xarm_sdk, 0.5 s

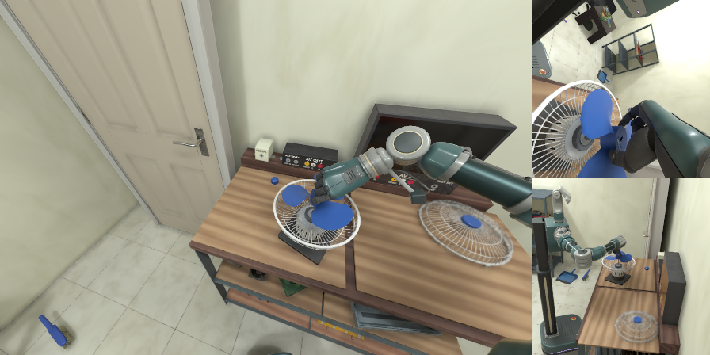R 447 -214 221, 47 22 -86, -39 92 3, 24, tips 14 20 124, 17 72 125, 6 45 63, -10 43 56, -22 41 51. Base. Camera 135 -17 594, 74 -10 -67, -14 -99 0
arm.set_servo_cartesian([447.1, -214.3, 221.1, 178.3, 31.2, -157.7])
arm.set_gripper_position(213)
arm.move_thumb(13.7, 19.6, 124.3)
arm.move_index(16.8, 72.3, 125.4)
arm.move_middle(6.0, 45.1, 62.5)
arm.move_ring(-10.3, 42.9, 56.2)
arm.move_little(-22.0, 41.5, 50.8)
base.move(0.0, 0.0, 0.0)

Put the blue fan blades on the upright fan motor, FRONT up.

arm.set_servo_cartesian([447.0, -214.5, 207.9, 178.2, 31.2, -157.7])
arm.set_gripper_position(81)
arm.move_thumb(17.5, 46.7, 117.2)
arm.move_index(18.4, 46.5, 117.3)
arm.move_middle(6.0, 44.3, 63.0)
arm.move_ring(-10.6, 42.4, 55.8)
arm.move_little(-21.6, 41.5, 50.7)
